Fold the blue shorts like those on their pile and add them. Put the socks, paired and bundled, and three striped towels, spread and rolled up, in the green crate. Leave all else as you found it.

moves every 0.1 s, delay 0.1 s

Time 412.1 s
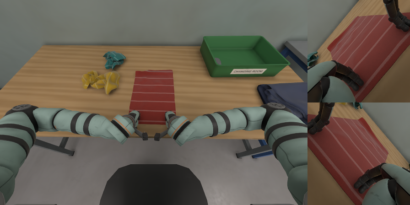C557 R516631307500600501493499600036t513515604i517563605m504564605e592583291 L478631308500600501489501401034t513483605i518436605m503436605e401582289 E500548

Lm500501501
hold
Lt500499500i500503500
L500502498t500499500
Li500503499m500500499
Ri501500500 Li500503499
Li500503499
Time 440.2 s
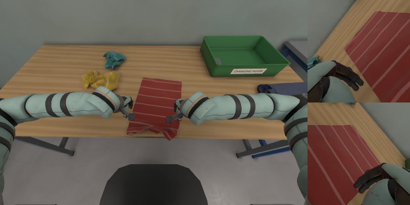C557 R525615311500599490495510599036t513515604i518563606m503564605e601571291 L470615315498599490481490402036t513485604i517436605m503436605e392571287 E500548

B485500499
B470500499
B457500499
B449499498
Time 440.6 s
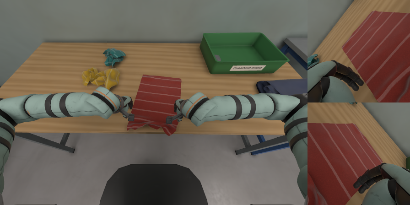C557 R525615309500599489495511599036t513515604i518563606m503564605e601571290 L470615313498599489481489402036t513485604i517436605m503436605e392571287 E500548

B447499498
B451500498
B461500499
B475500499
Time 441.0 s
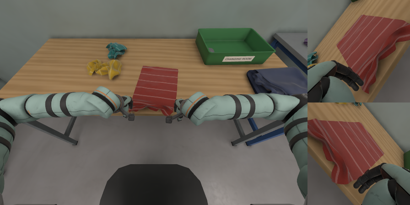C556 R525615312500600490495510599036t513515604i518563606m503564605e600572295 L470615316498600490481490402036t513485604i517436605m503436605e392571292 E500548

B490500499
hold
hold
hold
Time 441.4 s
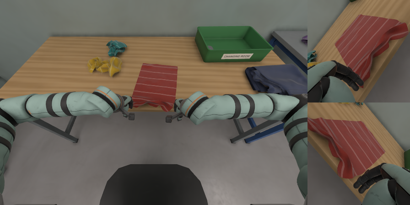C557 R525615311500599490495510599036t513515604i518563606m503564605e601571291 L470615315498599490481489402036t513485604i517436605m503436605e392571287 E500548

hold
hold
hold
hold
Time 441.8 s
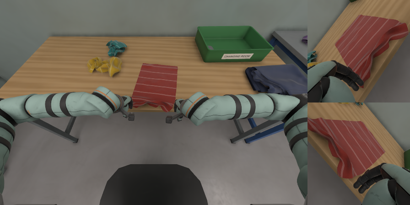C557 R525615311500599490495510599036t513515604i518563606m503564605e601571291 L470615315498599490481490402036t513485604i517436605m503436605e392571288 E500548

R500499501 L500499501
R500499504 L501499504
R499498509 L503498509500499500500
R499499515 L504498515500498500500
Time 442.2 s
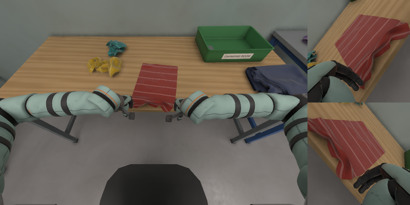C557 R525615312500599490495510599036t513515604i518563606m503564605e601571291 L470615316498599490481489402036t513485604i517436605m503436605e392571288 E500548

R499499520499500500500 L505500520499498500500
R498500521 L505501522499498500500
R497501520 L505500522500498500500
R498501520499500500500 L505500521500498500500
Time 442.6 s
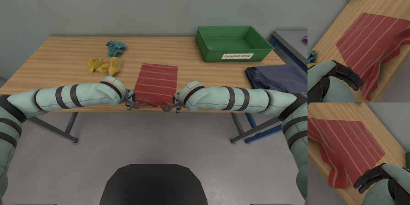C557 R524615321501599488495512599036t513515604i518563606m503564605e599571292 L472616325498599488484488402036t513485604i517436605m503436605e396571290 E500548

R498501520 L505501521500497500500
R498502519 L504502521500497500500
R498504518500500500500 L504504521499498500500
R498505517 L503505520500498500500
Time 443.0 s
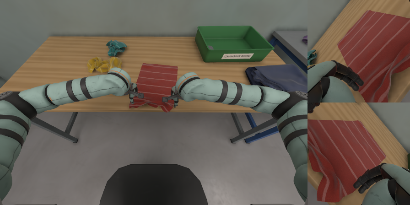C557 R523617330501599487496513599036t513515604i518563606m503564605e597572293 L474617335498599486488486402036t513485604i517436605m503436605e401572294 E500548

R497506516500500501500 L503506520500498500500
R497508514 L502509519
R498512512500500500500 L501512516
R498516508 L501515511
